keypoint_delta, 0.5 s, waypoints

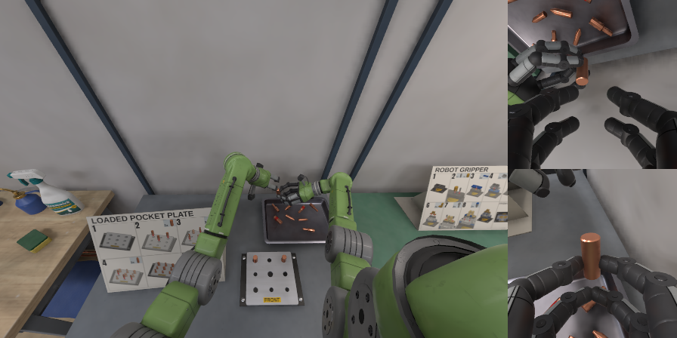R 127 666 524, -85 51 16, 20 4 98, 11, tips 18 -14 146, 18 13 146, -18 4 146, -18 -6 146. L 67 575 521, 47 78 42, -84 25 48, 27, tips 18 22 146, 18 -22 147, -18 -21 146, -18 21 146. Base. Camera 776, 0 69 73, 100 0 0

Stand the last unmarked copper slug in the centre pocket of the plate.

R482498503501497512497496490t500519491i500473486m500473483r500526484 L507510505496499504504497500t500500500i500499500m500500500r500500500 B500500500
